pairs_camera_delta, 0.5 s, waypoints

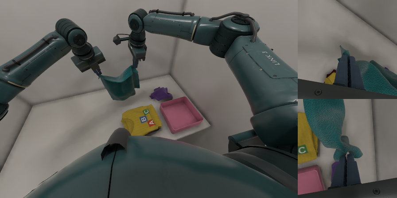R -75 -185 541, -19 47 86, -39 -84 37, 2. L -256 -135 502, -10 31 94, 78 -57 27, 2. Base. Head -14 50. Camera 1401, 0 -64 -77

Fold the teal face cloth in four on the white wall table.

R: rotation rx=+0.1 ry=+0.0 rz=+0.0 grip=-2 | L: position x=+0 y=+0 z=+0 rotation rx=+0.0 ry=-0.1 rz=+0.0 grip=-2
